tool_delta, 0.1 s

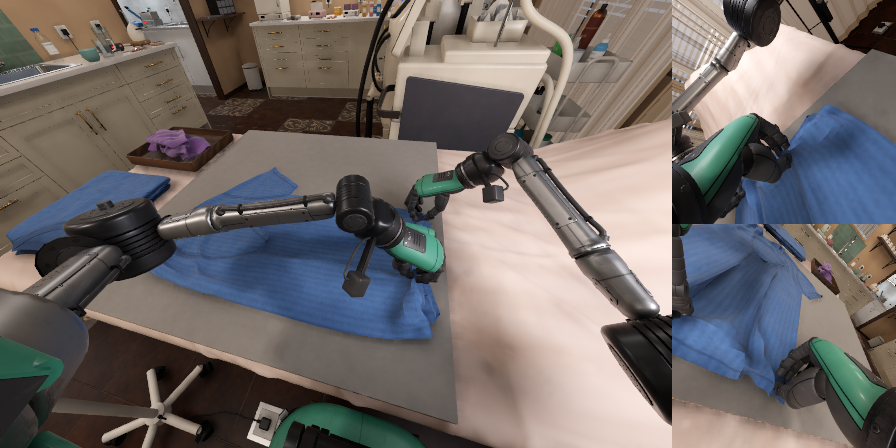R 192 415 400, -4 100 2, -92 -4 39, 6, tips 15 38 123, 21 59 125, 4 59 125, -13 54 122, -27 56 109. L 126 394 224, 8 98 19, -97 3 24, 1, tips 16 -44 121, 21 -59 124, 4 -59 125, -13 -56 121, -28 -59 109. Base. Head 15 35. Camera 1214, -4 73 68, 100 6 0

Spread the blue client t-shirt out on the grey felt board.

R500499503500500500504t499496501i500500500m500501500r500501500l500500500 L502499491500500500499t500495498i500504499m500501499r500500500l500500500 B500500500
